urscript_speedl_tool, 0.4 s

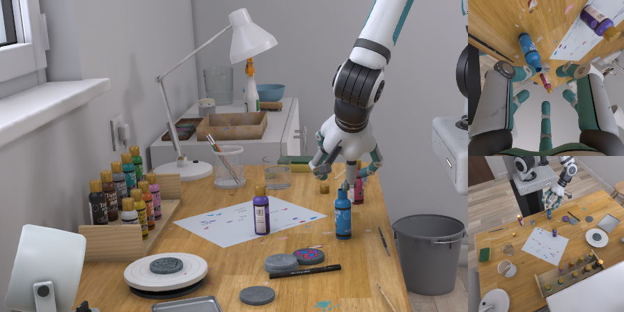R 192 368 1341, -3 76 65, -3 -65 76, 66, tips 0 -41 146, 38 -12 147, 24 33 147, -24 33 147, -39 -13 147. Camera 1268, -2 24 97, 100 6 0

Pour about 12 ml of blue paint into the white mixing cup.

speedl(in_tool([-0.002, -0.081, 0.095, 0.00, 0.00, 0.00]), a=5)
rq_move(149)
set_thumb([0.000, 0.000, 0.000])
set_index([0.000, 0.000, 0.000])
set_middle([0.000, 0.000, 0.000])
set_ring([0.000, 0.000, 0.000])
set_little([0.000, 0.000, 0.000])
